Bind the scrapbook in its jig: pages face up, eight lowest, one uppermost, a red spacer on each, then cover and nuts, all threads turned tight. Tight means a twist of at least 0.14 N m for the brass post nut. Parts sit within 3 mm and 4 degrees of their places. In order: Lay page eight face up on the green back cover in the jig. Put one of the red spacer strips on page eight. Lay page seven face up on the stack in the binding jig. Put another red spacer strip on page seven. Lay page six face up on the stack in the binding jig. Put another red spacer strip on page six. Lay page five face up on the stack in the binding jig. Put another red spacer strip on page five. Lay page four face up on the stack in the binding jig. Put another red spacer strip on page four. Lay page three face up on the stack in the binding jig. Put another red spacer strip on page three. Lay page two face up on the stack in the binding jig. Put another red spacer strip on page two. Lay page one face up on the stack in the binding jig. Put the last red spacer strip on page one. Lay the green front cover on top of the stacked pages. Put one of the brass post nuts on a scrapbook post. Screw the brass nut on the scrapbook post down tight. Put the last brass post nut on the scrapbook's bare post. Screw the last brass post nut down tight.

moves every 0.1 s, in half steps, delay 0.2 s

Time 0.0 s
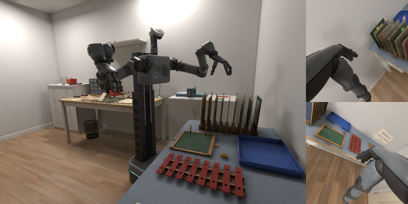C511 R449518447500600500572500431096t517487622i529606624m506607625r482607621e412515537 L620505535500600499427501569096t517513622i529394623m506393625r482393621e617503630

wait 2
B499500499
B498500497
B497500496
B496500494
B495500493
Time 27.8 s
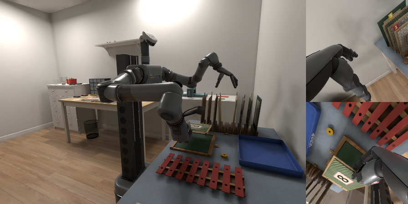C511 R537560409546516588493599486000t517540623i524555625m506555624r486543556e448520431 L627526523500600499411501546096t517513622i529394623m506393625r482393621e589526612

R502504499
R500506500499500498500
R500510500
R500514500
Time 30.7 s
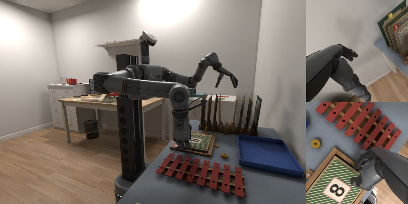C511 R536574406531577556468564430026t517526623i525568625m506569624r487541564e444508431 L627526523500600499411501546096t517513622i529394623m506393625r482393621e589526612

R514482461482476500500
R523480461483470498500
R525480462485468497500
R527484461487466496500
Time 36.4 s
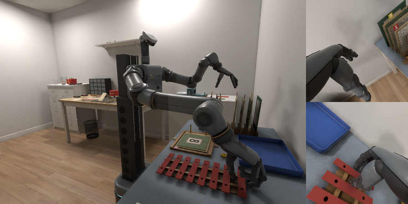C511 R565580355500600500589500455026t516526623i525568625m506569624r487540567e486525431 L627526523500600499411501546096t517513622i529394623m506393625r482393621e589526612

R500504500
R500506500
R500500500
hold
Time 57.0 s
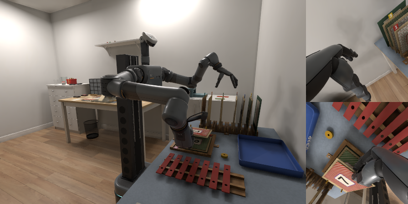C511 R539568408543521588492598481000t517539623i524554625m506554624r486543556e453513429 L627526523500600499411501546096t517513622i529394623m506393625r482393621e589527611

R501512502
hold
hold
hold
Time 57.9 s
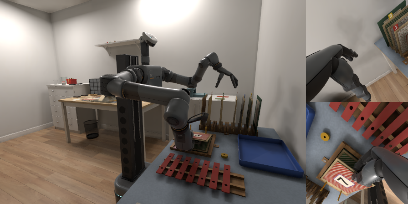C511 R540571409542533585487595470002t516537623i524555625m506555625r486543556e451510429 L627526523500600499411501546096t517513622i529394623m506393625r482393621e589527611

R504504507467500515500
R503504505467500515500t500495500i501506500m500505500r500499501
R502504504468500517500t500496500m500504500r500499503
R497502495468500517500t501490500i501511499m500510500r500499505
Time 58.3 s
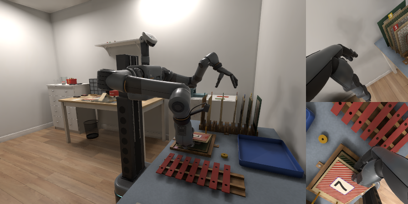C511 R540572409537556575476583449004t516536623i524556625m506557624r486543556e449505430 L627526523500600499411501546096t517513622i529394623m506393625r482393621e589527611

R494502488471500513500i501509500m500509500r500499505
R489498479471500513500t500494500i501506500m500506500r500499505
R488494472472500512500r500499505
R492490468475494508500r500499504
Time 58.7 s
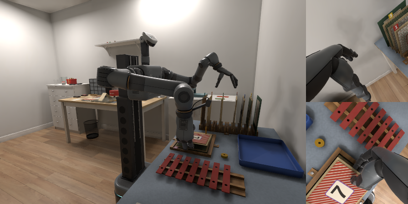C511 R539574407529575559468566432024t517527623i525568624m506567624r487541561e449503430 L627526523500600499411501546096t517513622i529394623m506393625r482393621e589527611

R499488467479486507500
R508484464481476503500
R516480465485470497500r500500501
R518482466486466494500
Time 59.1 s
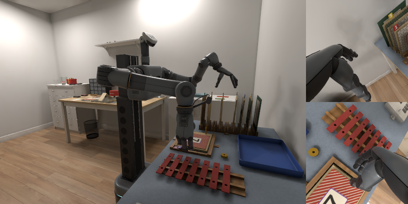C511 R537572400520586547469551420027t517525623i525568625m506568624r487540566e450503429 L627526523500600499411501546096t517513622i529394623m506393625r482393621e589527611

R518486466486466494500
R518492466487466496500
R518496466487466496500
R519502468487466496500
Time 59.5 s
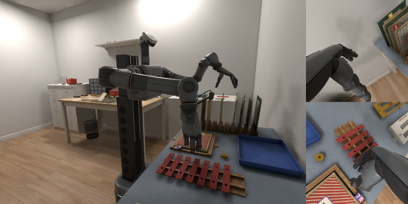C511 R541568392512590541492542410027t517525623i525568625m506568624r487540567e452504429 L627526523500600499411501546096t517513622i529394623m506393625r482393621e589527611

R517504468488466495500
R516502469487466493500
R516502469486466494500
R516504469486466494500e508504498
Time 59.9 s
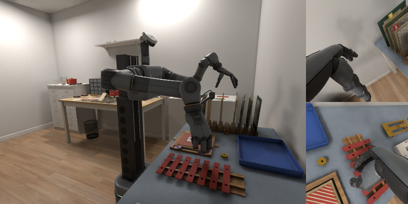C511 R545569384505594535517534408027t517525623i525568625m506568624r487540567e454507428 L627526523500600499411501546096t517513622i529394623m506393625r482393621e589527611

R517504468487466496500e509506500
R517502468487466496500e512508498
R516504469488466495500
R516502469487466493500
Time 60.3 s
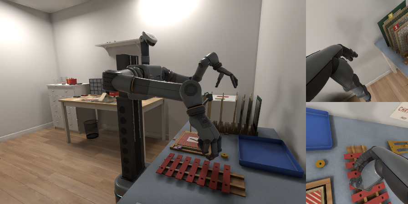C511 R548569377500597526542524412027t517525623i525568625m506568624r487540567e457509428 L627526523500600499411501546096t517513622i529394623m506393625r482393621e589526612

R516502469486466494500
R516502469486466494500
R516504469487466496500
R515504468487464496500
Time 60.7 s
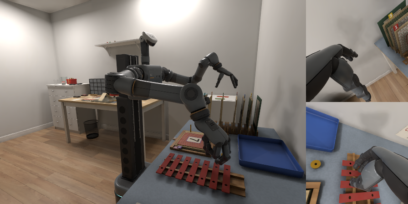C511 R551570371498598517561515423027t517525623i525568625m506568624r487540567e459511428 L627526523500600499411501546096t517513622i529394623m506393625r482393621e589526612

R516504469487466496500
R514502470486468494500
R513502473488470495500
R510500479491476496500
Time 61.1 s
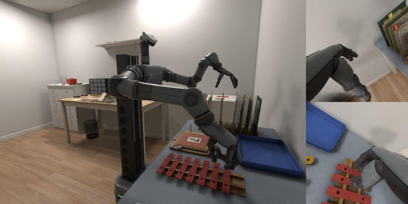C511 R554571364498600507580506440027t517525623i525568625m506568624r487540567e463514428 L627526523500600499411501546096t517513622i529394623m506393625r482393621e589526612

R507500487495484498500
hold
hold
hold
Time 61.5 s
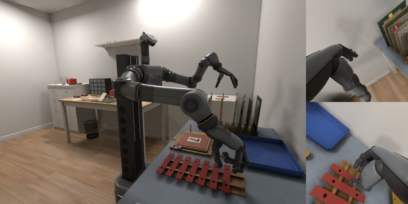C511 R556571359500600500590500455027t517525623i525568625m506568624r487540567e468516428 L627526523500600499411501546096t517513622i529394623m506393625r482393621e589526612

hold
R502510499
R504520498
R504522500
R503518501498502501500
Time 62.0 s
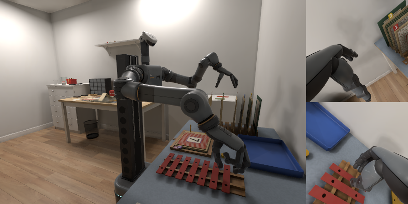C511 R557573359500600500589500455027t517525623i525568625m506568624r487540567e469517428 L627526523500600499411501546096t517513622i529394623m506393625r482393621e589526612

R500516500
R500516500
R504514498
R508510498
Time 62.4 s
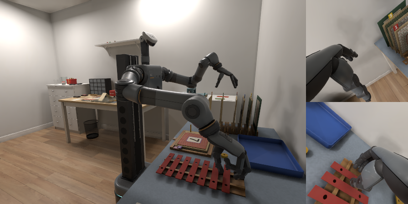C511 R557577359499600500589500455027t517525623i525568625m506568624r487540567e469519428 L627526523500600499411501546096t517513622i529394623m506393625r482393621e589526612

R509502495
R509500495
R502500499
R496498502
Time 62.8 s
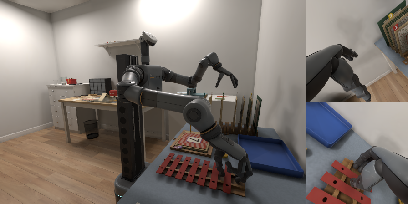C511 R558578358500600500589500455027t517525623i525568625m506568624r487540567e472520428 L627526523500600499411501546096t517513622i529394623m506393625r482393621e589526612

R495500503
R495504503
R496508502
R500508500
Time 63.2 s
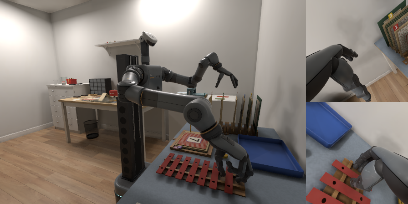C511 R558579358499600500589500455027t517525623i525568625m506568624r487540567e471520428 L627526523500600499411501546096t517513622i529394623m506393625r482393621e589526612

hold
R500502500
hold
Rt500504500i500495500m500496500
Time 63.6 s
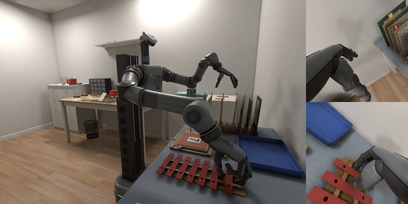C511 R558580358499600500589500455027t517525623i525568625m506568624r487540567e471521428 L627526523500600499411501546096t517513622i529394623m506393625r482393621e589526612

hold
Ri500495500m500496500
Rt500503500i500495500m500496500
Rt500498500i500495500m500496500
Rt500499500i500499500m500501500
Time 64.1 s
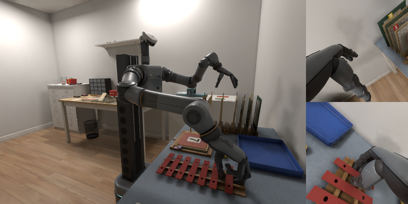C511 R558580358499600500589500455019t517529623i525564625m506564624r487540567e471521428 L627526523500600499411501546096t517513622i529394623m506393625r482393621e589526612

Rt501505499i500499499m500499499r500500499
Rt501512497i500497498m500497498r500500497
Rt502514497i500495498m500495498
Ri500494498r500500497
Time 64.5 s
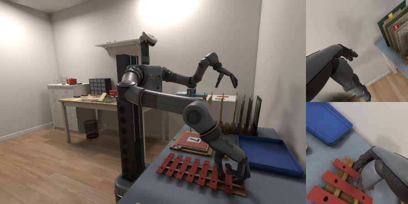C511 R558580358499600500589500455019t517527623i525562625m506563624r487540567e471521428 L627526523500600499411501546096t517513622i529394623m506393625r482393621e589526612

R501490502500498500500t501511497m500495498r500500497
R501476506r500500497
R499460521500492500500r500500497
R499446541500482500500r500500497
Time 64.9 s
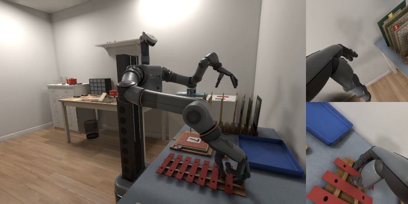C511 R558579358499600500589500455016t517530623i525562624m506563624r487540562e470520428 L627526523500600499411501546096t517513622i529394623m506393625r482393621e589526612

R500440561500474500500e458462497
R500440579502468499500m500494498r500501498e454458499
R499454595502464499500e452464502
R501474606500464500500e454468503
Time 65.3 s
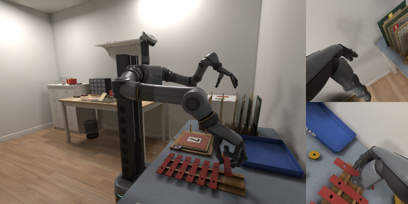C511 R558567368500600499595500468016t517530623i525562624m506563624r487540559e462512428 L627526523500600499411501546096t517513622i529394623m506393625r482393621e589526612

R501490610501464502500m500495498r500501498
R501498614503462501500
R502498614503462501500
R501502610503462501500
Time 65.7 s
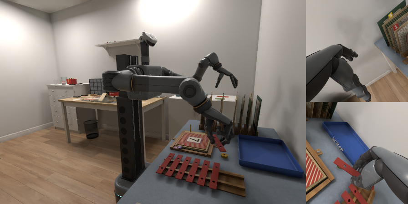C511 R559563388500600498600500491016t517530623i525562624m506562624r487542558e455508428 L627527523500600499411500546096t517513622i529394623m506393625r482393621e589527612

R501500606503462501500
R500500597502462499500
R502500591502460499500
R500502588503460501500
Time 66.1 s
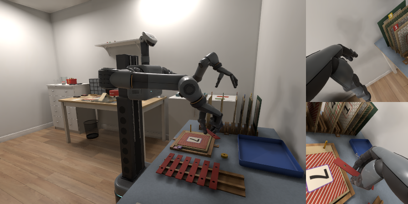C511 R559562414500600499597500523016t517530623i525562624m506562624r486542556e451505429 L627526523500600499411501546096t517513622i529394623m506393625r482393621e589526611

R500500583501460502500
R502498573500460500500
R503498566502460499500e521516496
R500500556502462499500e523518497
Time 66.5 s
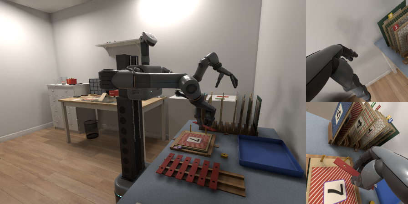C511 R560563432500600499586501550016t517530623i525562624m506562624r486542556e453508429 L627526523500600499411501546096t517513622i529394623m506393625r482393621e589526611

R501502549500462500500e523520497
R502502546501462502500e528524497
R501502542501462502500e530524498
R500508536500462500500e529522499
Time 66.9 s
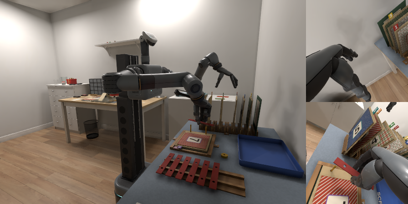C511 R560563444500600499568500573016t517530623i525562624m506562624r486542556e458512428 L627526523500600499411501546096t517513622i529394623m506393625r482393621e589526612

R499508525500468500500
R500506513500480500500
R500504509503488501500
hold
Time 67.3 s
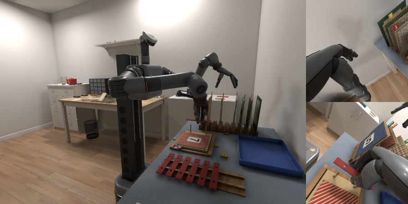C511 R560564451500600499548501588016t517530623i525562624m506562624r486542556e464516428 L627526523500600499411501546096t517513622i529394623m506393625r482393621e589526612

R500500500500500500500
R500500500
hold
R499502498
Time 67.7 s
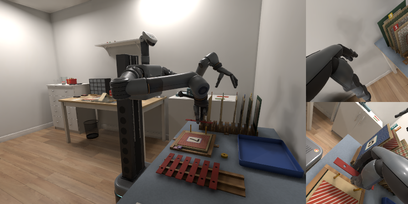C511 R560565451500600500545500589016t517530623i525562624m506562624r486542556e464516428 L627526523500600499411501546096t517513622i529394623m506393625r482393621e589526612

R498502496
R497504495
R498506492
R497506490497500499500
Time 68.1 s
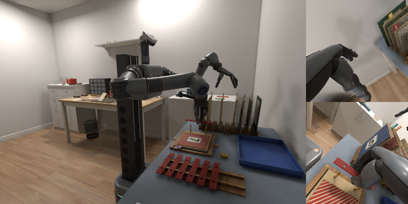C511 R560565451500600500545500589016t517530623i525562624m506562624r486542556e464516428 L627526523500600499411501546096t517513622i529394623m506393625r482393621e589526612

R495506491
R496506493
R498506492
R498508492
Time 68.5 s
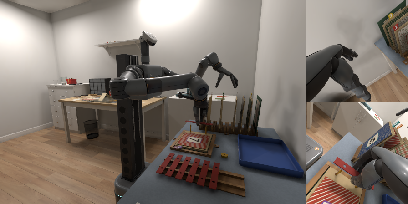C511 R559566449500600499545501589016t517530623i525562624m506562624r486542556e463516428 L627526523500600499411501546096t517513622i529394623m506393625r482393621e589526612

R496508493497500499500
R498508496
R499508498496500502500
R500510500
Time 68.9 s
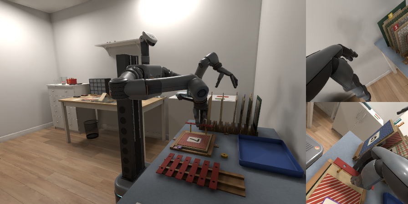C511 R559568448500600498545502589016t517530623i525562624m506562624r486542556e463517428 L627526523500600499411501546096t517513622i529394623m506393625r482393621e589526612

R500510500496500502500
R500512500
R499510503496500502500
R499512503496500502500
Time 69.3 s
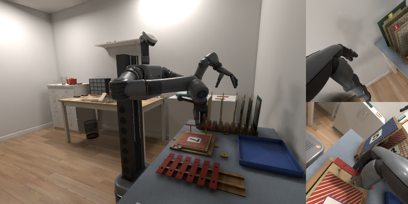C511 R559570447499600495545504589016t517530623i525562624m506562624r486542556e463517428 L627526523500600499411501546096t517513622i529394623m506393625r482393621e589526612

R501510502
R500510500496500502500
R500510500
R500512500496500502500
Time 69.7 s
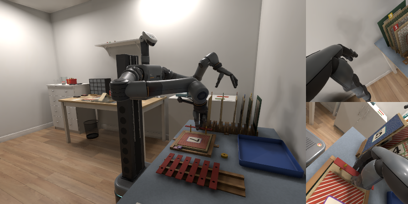C511 R559573448498600494545507589016t517530623i525562624m506562624r486542556e464518428 L627526523500600499411501546096t517513622i529394623m506393625r482393621e589526612

R500512500
R500510500496500502500
R500510500
R500508500497500499500
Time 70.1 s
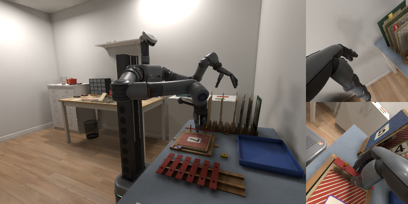C511 R559575447497600491545509589016t517530623i525562624m506562624r486542556e464519428 L627526523500600499411501546096t517513622i529394623m506393625r482393621e589526612

R498506501498500501500
R498504501
hold
hold
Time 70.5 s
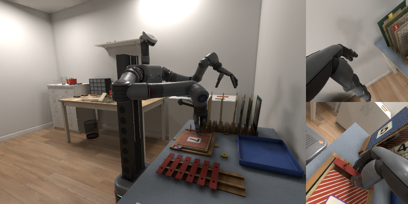C511 R559577447496599490545511589016t517530623i525562624m506562624r486542556e465520428 L627526523500600499411501546096t517513622i529394623m506393625r482393621e589526612

hold
Rt500505499i500497499m500497499
Rt500501500i500499500m500499500
Rt500499500i500501500m500501500
Rt500499500i500502500m500502500
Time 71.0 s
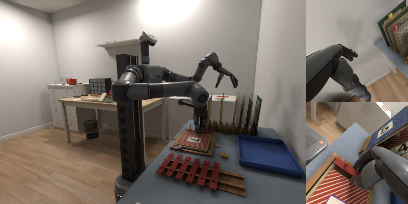C511 R559577448496599490545511589017t516530623i525563624m506563624r486542556e465520428 L627526523500600499411501546096t517513622i529394623m506393625r482393621e589526612

Rt500498500i500502500m500502500
Rt500498500i500503500m500503500
Rt500498500
Ri500503500m500503500r500499505
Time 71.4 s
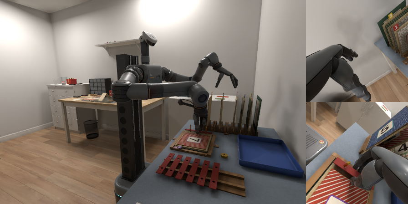C511 R559577447496599490545511589022t516528623i525565624m506565624r486542556e465520428 L627526523500600499411501546096t517513622i529394623m506393625r482393621e589526612

Rt500499500
Rt500499500r500499505
Ri500501500r500499506
hold
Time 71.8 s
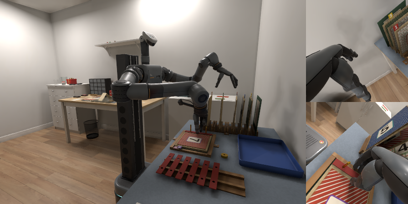C511 R559577447496599490545511589025t516526623i525568624m506568624r487541561e465520428 L627526523500600499411501546096t517513622i529394623m506393625r482393621e589526612

Rt501499500r500500504
hold
Rr500500501
hold
R500488500
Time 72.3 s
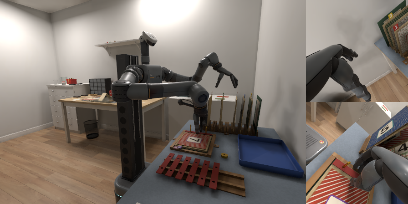C511 R559577447496599490545511589027t517525623i525569625m506568624r487540566e465520428 L627526523500600499411501546096t517513622i529394623m506393625r482393621e589526612

R500472500499504498500
R500454500499512498500t500504500i500496500m500496500
R500444500500522500500
R500438500502530499500i500495500m500496500
R500438500501536497500t500499500i500499500m500499500
